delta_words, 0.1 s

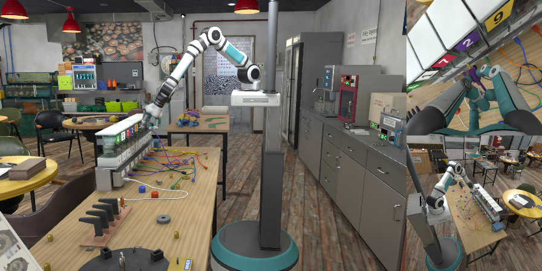R -333 319 1741, -55 84 6, 83 55 -8, 39, tips 0 28 100, 15 -1 146, 16 22 108, -16 22 108, -12 -1 145. Base. Camera 1418, 0 21 98, 100 1 0

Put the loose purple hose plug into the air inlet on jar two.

R right 1 down 37 away 27 tipaway 0 close 1t500500500i484501491m499500501r500500500l516501490 B500500500
